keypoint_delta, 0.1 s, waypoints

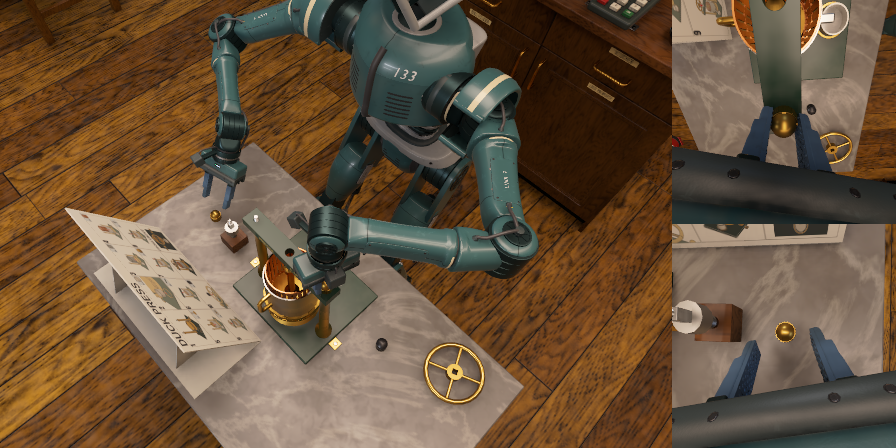R -266 1119 727, -26 87 -41, -85 0 53, 55. L 15 906 398, 0 100 0, 89 0 46, 26. Base. Camera 1178, 3 86 51, 100 -4 0

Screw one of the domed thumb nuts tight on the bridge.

R500500500500500500500499499 L500499499499500492502500507 B500500500
